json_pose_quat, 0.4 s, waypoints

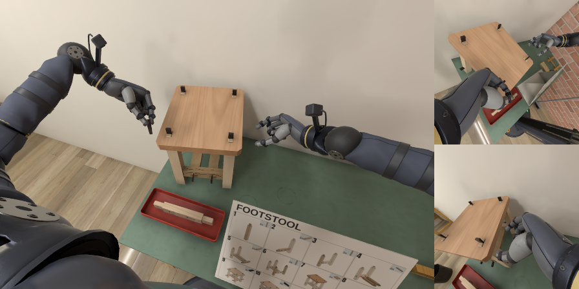R 540 61 316, -21 77 -60, 97 22 -6, 37, tips 15 11 124, 16 82 126, 6 43 74, -10 40 66, -21 39 60. L 421 355 374, -53 -66 -53, -84 34 42, 0, tips 15 -40 124, 16 -56 125, 7 -45 63, -10 -43 56, -22 -41 51. Base. Head 22 51. Camera 120 29 770, 58 23 -78, 37 -93 0
{"right": {"position": [0.540, 0.061, 0.316], "rotation": [0.365, -0.566, -0.692, -0.258], "gripper": 0.037, "thumb": [0.015, 0.011, 0.124], "index": [0.016, 0.082, 0.126], "middle": [0.006, 0.043, 0.074], "ring": [-0.010, 0.040, 0.066], "little": [-0.021, 0.039, 0.060]}, "left": {"position": [0.421, 0.355, 0.374], "rotation": [0.478, 0.567, -0.665, 0.091], "gripper": 0.000, "thumb": [0.015, -0.040, 0.124], "index": [0.016, -0.056, 0.125], "middle": [0.007, -0.045, 0.063], "ring": [-0.010, -0.043, 0.056], "little": [-0.022, -0.041, 0.051]}, "base": [0.000, 0.000, 0.000], "head": [0.382, 0.896]}

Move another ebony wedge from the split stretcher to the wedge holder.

{"right": {"position": [0.540, 0.061, 0.315], "ring": [-0.010, 0.041, 0.066]}, "left": {"position": [0.446, 0.328, 0.394], "rotation": [0.432, 0.524, -0.731, 0.072], "thumb": [0.016, -0.048, 0.122], "index": [0.017, -0.047, 0.122], "ring": [-0.010, -0.044, 0.055], "little": [-0.021, -0.041, 0.052]}}
